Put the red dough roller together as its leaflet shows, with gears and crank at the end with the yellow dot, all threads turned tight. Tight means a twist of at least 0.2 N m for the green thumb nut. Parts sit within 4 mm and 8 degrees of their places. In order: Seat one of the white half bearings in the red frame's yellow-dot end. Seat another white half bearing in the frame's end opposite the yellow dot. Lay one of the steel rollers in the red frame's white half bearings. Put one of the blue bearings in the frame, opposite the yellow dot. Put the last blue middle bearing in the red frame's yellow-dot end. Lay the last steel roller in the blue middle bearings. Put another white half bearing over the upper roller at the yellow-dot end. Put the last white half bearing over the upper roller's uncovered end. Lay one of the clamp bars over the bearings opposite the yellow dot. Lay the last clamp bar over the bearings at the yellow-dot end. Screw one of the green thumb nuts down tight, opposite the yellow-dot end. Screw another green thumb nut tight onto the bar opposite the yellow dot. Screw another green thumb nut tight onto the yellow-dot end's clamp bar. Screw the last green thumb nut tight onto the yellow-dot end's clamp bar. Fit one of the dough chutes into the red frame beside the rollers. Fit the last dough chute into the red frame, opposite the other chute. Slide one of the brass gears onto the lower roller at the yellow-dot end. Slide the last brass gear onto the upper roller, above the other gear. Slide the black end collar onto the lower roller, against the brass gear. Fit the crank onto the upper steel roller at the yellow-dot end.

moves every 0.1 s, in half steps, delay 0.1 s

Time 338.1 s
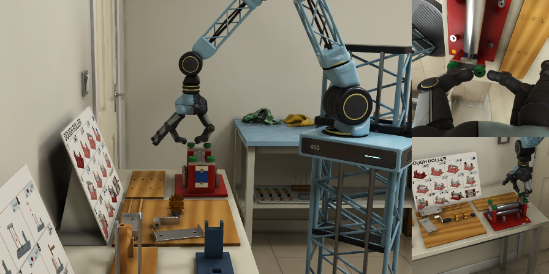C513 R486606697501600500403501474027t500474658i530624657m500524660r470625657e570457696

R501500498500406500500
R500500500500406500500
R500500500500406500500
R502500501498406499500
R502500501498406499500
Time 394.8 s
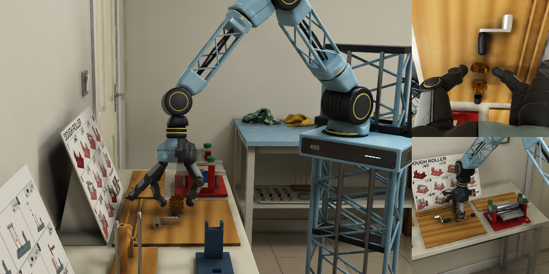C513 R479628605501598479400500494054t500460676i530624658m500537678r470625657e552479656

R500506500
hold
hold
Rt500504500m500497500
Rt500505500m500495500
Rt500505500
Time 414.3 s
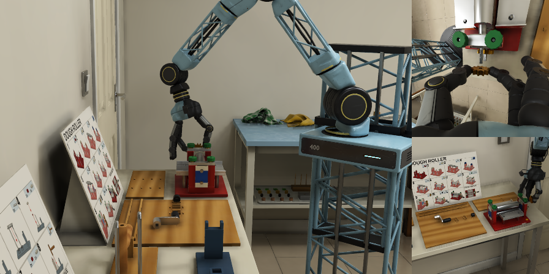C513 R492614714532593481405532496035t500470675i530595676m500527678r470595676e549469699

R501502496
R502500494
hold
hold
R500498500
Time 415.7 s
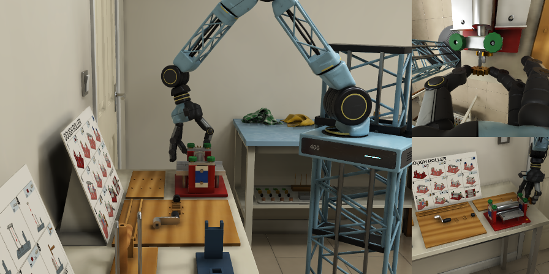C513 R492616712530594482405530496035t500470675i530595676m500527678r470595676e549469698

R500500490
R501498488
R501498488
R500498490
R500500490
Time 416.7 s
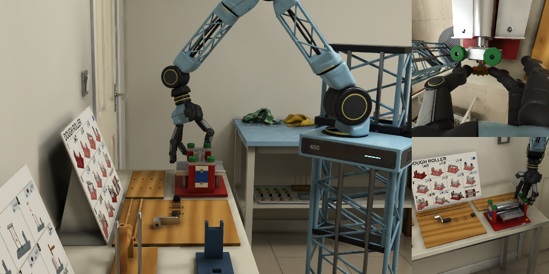C513 R492616707530593481405530495035t500469675i530595676m500527678r470595676e550469697

R501498488
R501500491
R501500491
R501498491
R501500491t500509498m500487496
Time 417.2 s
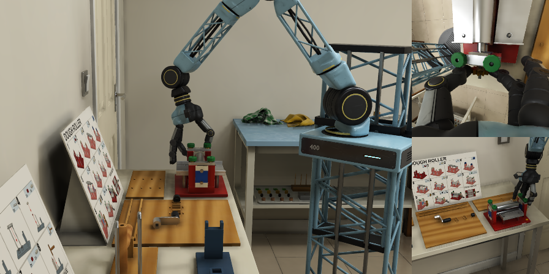C513 R493616705530593481405530495035t500470675i530595676m500527678r470595676e550469696

R501500496t500499500m500499500
Rm500501500
hold
Rt500499500
Rm500500499
Rt500496500m500503500
hold
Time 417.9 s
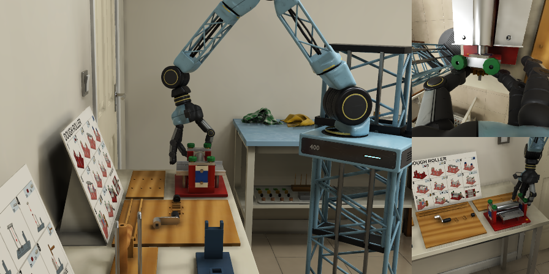C513 R493616704530593481405530495039t500467676i530595676m500530678r470595676e551468695

hold
Rt500499500i500514493m500502500r500514492
Ri500517491r500517491
Ri500517490r500520488
Ri500516489r500516489
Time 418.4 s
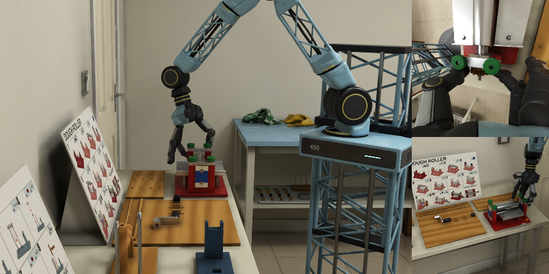C513 R493616704530593481405530495046t500464676i530606671m500533678r470606671e551469695

Ri500513490r500512490
Ri500509493r500508493
R501496506
R499490516i500502498
R498474520t500503500m500497500
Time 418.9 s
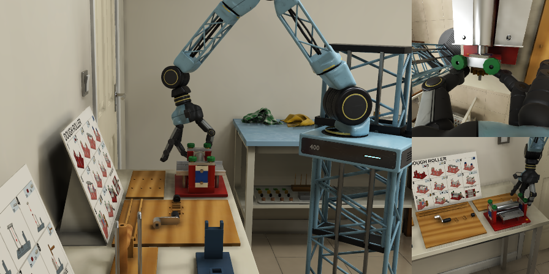C513 R493615704530593481405530495046t500464676i530624658m500534678r470623658e551468696

R500454514t500505500m500495500
R501440498502500501500
R497440483t500501500m500499500
R493448461502500504500t500505499i500503498m500493498r500498502
R487460435505500506500t500501500i500504496m500499500r500501500
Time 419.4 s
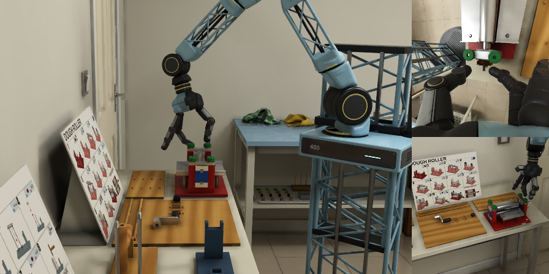C513 R493605706529594482404529496038t500468676i530621661m500529678r470624657e558464696

R486472412506500509500t500502500m500497500
R481482387505496511500t500506499i500497502m500490498r500496503
R481492394506498512500t500510497i500492506m500485495r500492507
R480496396508498513500t500499501i500502499m500503501r500503497
R482496393508498513500t500496501r500505496
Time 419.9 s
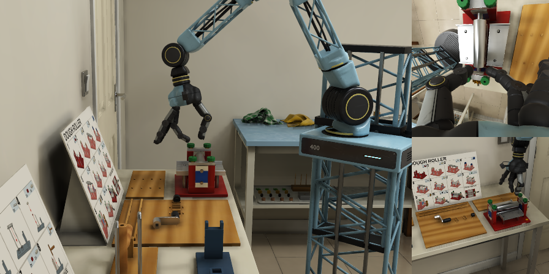C513 R488597684521597487402521497022t500474675i530620661m500519676r470618663e565460688

R481496391506498512500
R479496393505498513500r500504496
R479496393507498515500
R482498393507498515500
R481502394508496513500
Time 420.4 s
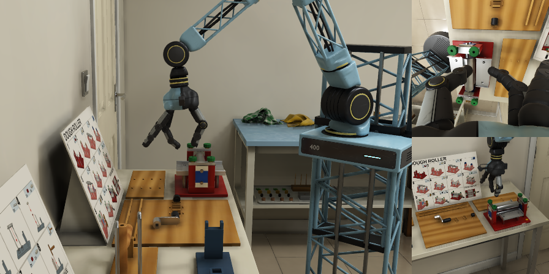C513 R482596656510599495401510496034t500471675i530623658m500527678r470623658e569461676

R483514403506498512500
R486528415505498511500
R490552437501498508500
R491572460501498506500
R495584479
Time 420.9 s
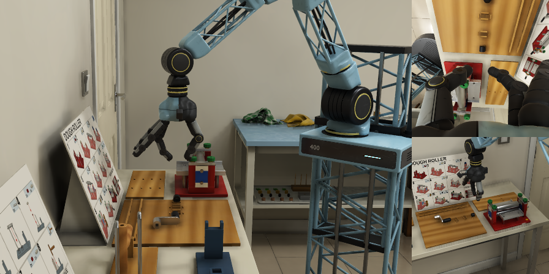C513 R478602632501600500400501494034t500470676i530623658m500527678r470625657e567466663

R497584493
R500572503
R500554503
R502534501
R502518501
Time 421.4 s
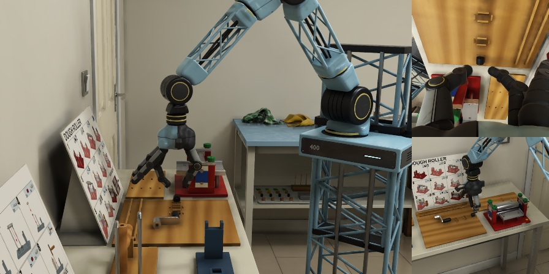C513 R477621630500600501400501494034t500470676i530623658m500528678r470625657e558474657

R500508500
R500502500
hold
hold
hold
hold
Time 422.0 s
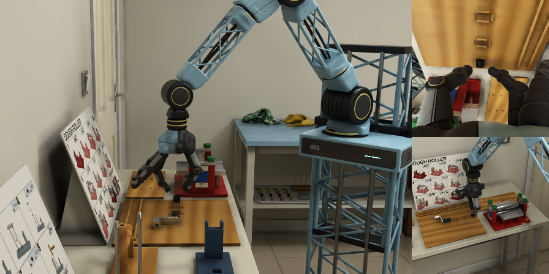C513 R478624630500600500400500494034t500470676i530623658m500528678r470625657e557475656

R499510502
R499520502
R499528502
R500528500
R500522500
R500516500
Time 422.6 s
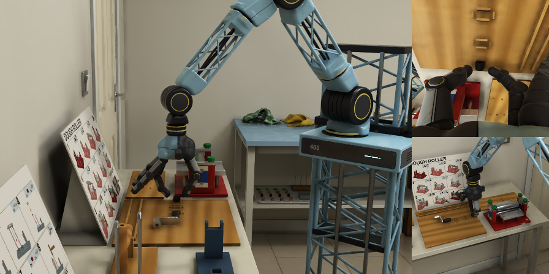C513 R477629630500600500400500494034t500470676i530623658m500528678r470625657e555477655

hold
R500502500
Rt500501500m500498500
Rt500504500m500495500
Rm500495500
Rt500504500m500495500
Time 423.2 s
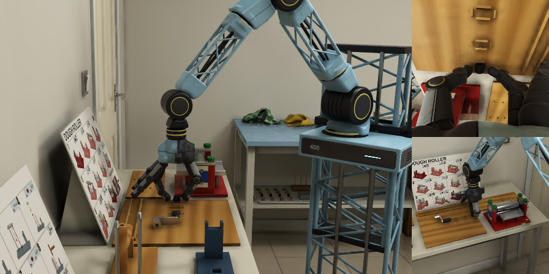C513 R477631630500600500400500494031t500471675i530623658m500526678r470625657e553478654

Rt500504500m500495500
Rt500504500m500495500
Rt500504501m500495500
Rt500504501m500495500
Rt500502499i500501499m500495498r500499501
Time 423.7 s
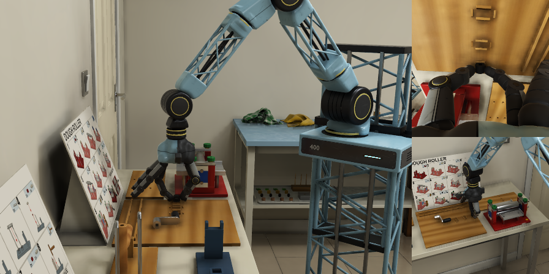C513 R477631630500600500400500494020t500476676i530623658m500519678r470625657e553478655

Rt500506497i500498502m500488495r500495505
Rt500511495i500494505m500481491r500493506
Rt500513495i500491507m500481492r500493506
Rt500513495i500491507m500480492r500492506
Ri500494504r500492506
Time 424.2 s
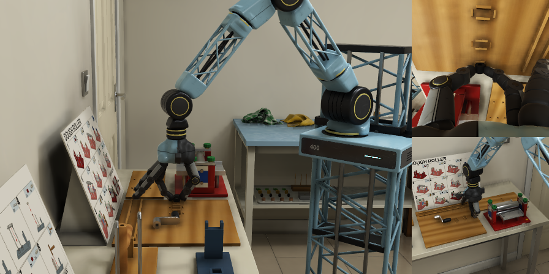C513 R477631630500600500400500494016t500478675i530616665m500517678r470618662e553478655

Ri500497502r500492506
Rr500492505
Rr500492505
R500496500
R500484500i500502498r500494503
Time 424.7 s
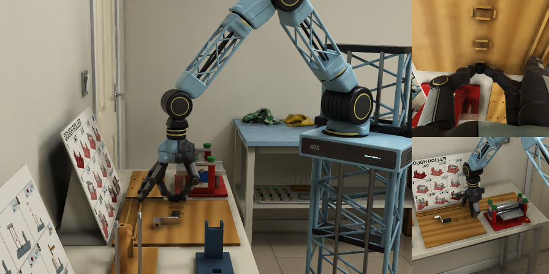C513 R477631630500600500400500494015t500478675i530606672m500517678r470606671e553478655

R500468500
R502444501r500496502
R500426503r500496502
R500406503
R501398506
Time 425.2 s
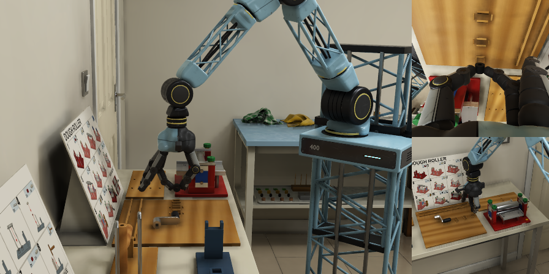C513 R477620630500600500400500494015t500478675i530602674m500517678r470599674e559473657

R503406519r500497501
R507422539500500500500
R510444566
R515462586502502501500
R520480601500502503500
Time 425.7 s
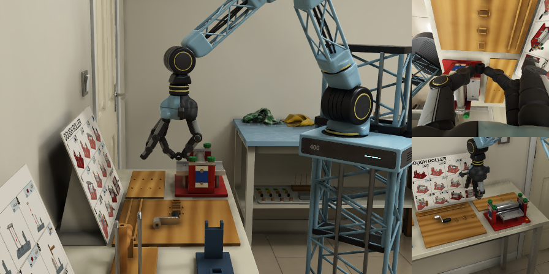C513 R479598638499600500400499494015t500478675i530602674m500517678r470595676e570463667

R521492607
R522498613
R520500611500500503500
R520500611
R522498613500500503500
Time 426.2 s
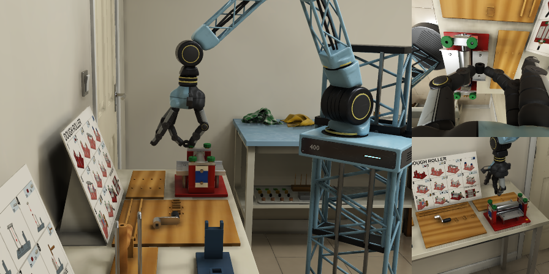C513 R484596666497600499400497495015t500478675i530602674m500517678r470595676e577456680

R522498613
R520498611500502503500
R521500610
R519506609500502503500
R517520597
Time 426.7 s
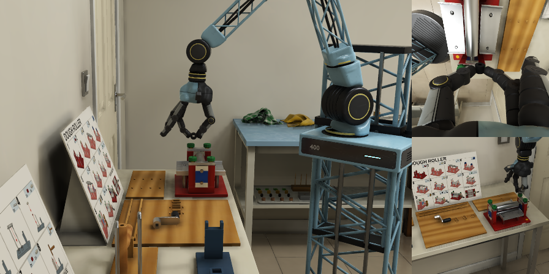C513 R489596695494600499400494496015t500478675i530602674m500517678r470595676e582453691

R516538582
R510562558502500501500
R506578536
R505584518
R503582507
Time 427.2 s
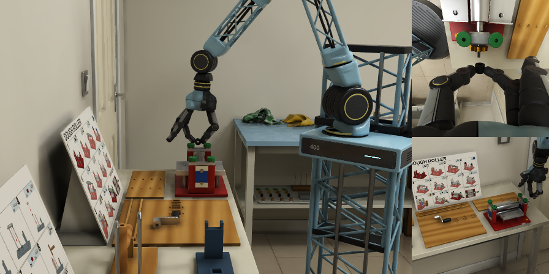C513 R492608714493600499400493496015t500478675i530602674m500517678r470595676e575455696

R500566500
R500548500
R501528498
R501514498
R500504497
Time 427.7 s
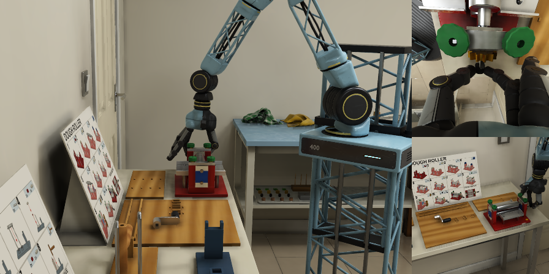C513 R493623715493600499400493496015t500478675i530602674m500517678r470595676e563461696

R501502496
R501500496
hold
hold
hold
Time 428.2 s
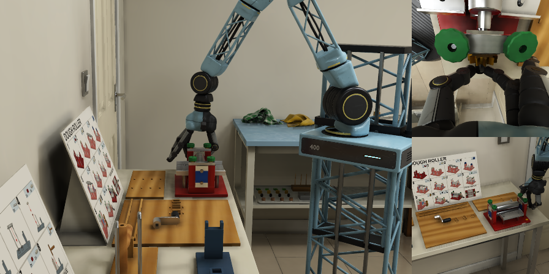C513 R493624714493600499400493496015t500478675i530602674m500517678r470595676e563461696

hold
R501500498
R500498497
R501498496
R501498496497502500500
R502500494
R500500493
R500500490
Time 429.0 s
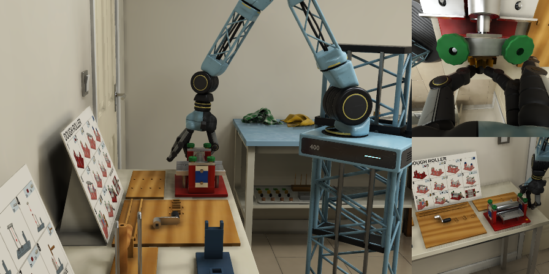C513 R493624713493600498400493497015t500478675i530602674m500517678r470595676e563461696

R501500488
R501500488
R501498488
R501498488
R501498488
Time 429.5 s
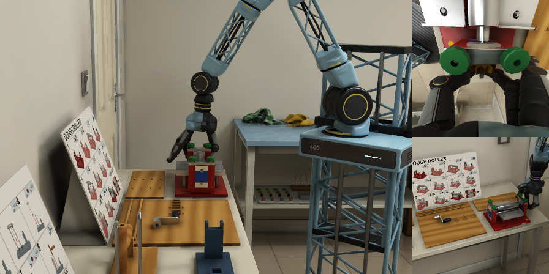C513 R493624711493600498400493497015t500478675i530602674m500517678r470595676e563461695

R501498488
R501498488
R501498491t500506498i500503498m500490496
Rt500501500i500501500m500499500
Rt500499500m500501500
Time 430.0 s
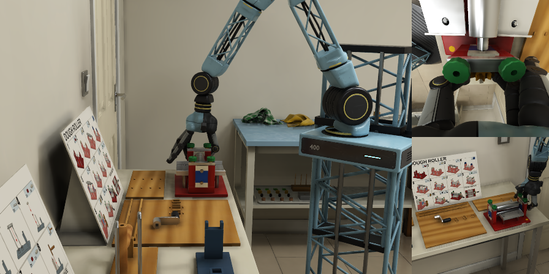C513 R493624708493600498400493497016t500478675i530601674m500517678r470595676e564460693

hold
Rt500499499m500500499
Rt500499500m500501500r500502499
R500500500t500496500i500504498m500505500r500505497
Rm500504500
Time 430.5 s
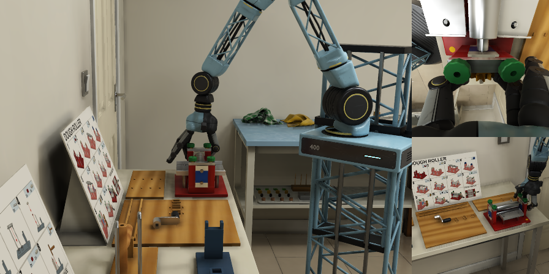C513 R493624708493600498400493497019t500476675i530602674m500519678r470595676e564460693

Ri500506496m500504500r500508496
Rt500499500i500512492r500516491
Rt500501500i500510493r500518489
Ri500514489r500516489
Rr500511492
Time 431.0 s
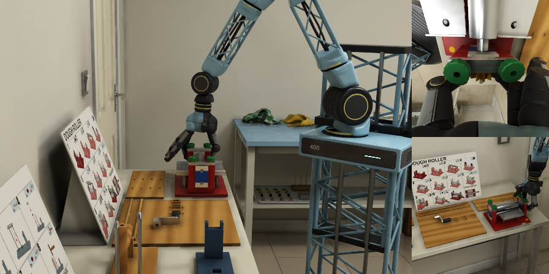C513 R493624708493600498400493497028t500473676i530610669m500524678r470609669e564460693

Ri500509493r500507494
Ri500509492
R498496506i500508493r500502498
R499490516i500505496
R499472519t500496501i500505496m500504500
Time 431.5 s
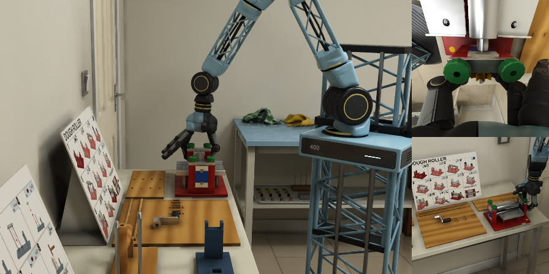C513 R493624708493600498400493497027t500474675i530621661m500524678r470624658e564460694

R500448514i500502498
R499422504t500497500i500501499m500503500
R502404501
R500400493501498498500i500503497
R497408483501494498500
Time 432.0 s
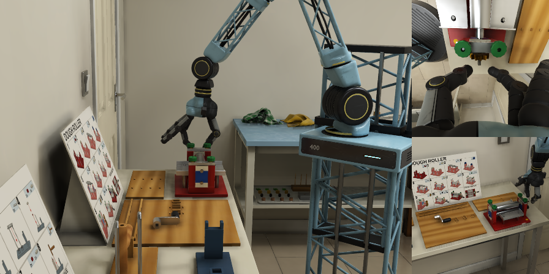C513 R493608711492600498400492497034t500471676i530623659m500528678r470624657e576455695

R490428462501486498500
R486452439501476498500
R484478421501464498500
R482498410500452497500
R481508411500442497500
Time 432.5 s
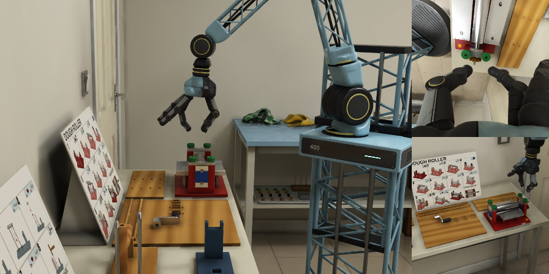C513 R491592699493600498402493480034t500470676i530623659m500528678r470624657e586451694

R482514414501438498500
R483514415500436500500
R485514416498436499500
R484514421498436499500
R484514421500436500500
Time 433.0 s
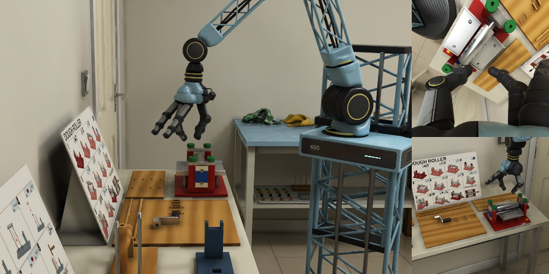C513 R486595676497600496428495431034t500470676i530623659m500528678r470624657e579454689

R484514418500436500500
R485514416500436500500
R484514418500436500500
R484514418500436500500
R484514418502436501500
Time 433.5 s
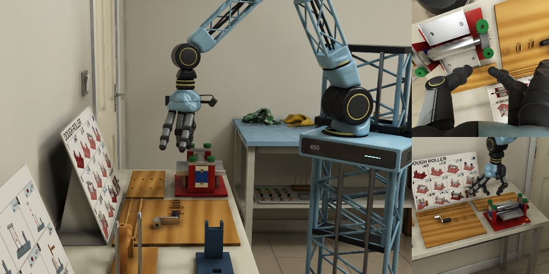C513 R482598655500600496479496402034t500470676i530623659m500528678r470624657e570459684

R484514418502436501500
R484512418499436502500
R484512421499436502500
R484514421499436502500
R484514418502436501500
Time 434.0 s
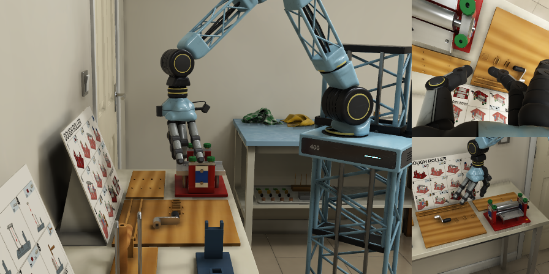C513 R478602633502600498538497407034t500470676i530623659m500528678r470624657e560465678

R484514418502436501500e467530467
R484514418499436502500
R487514418499436502500
R484514421500436503500
R485514416499436502500
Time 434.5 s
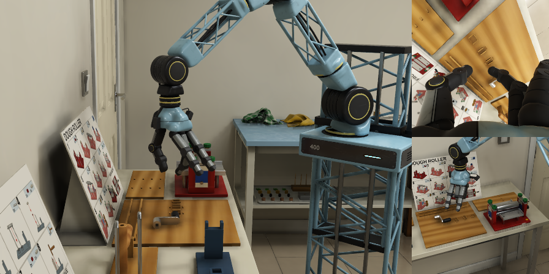C513 R474606612502600500583498445034t500470676i530623659m500528678r470624657e550474671

R485514414499438502500
R483518413498442503500
R483526405498446503500
R484536411499458502500
R485550426499472502500
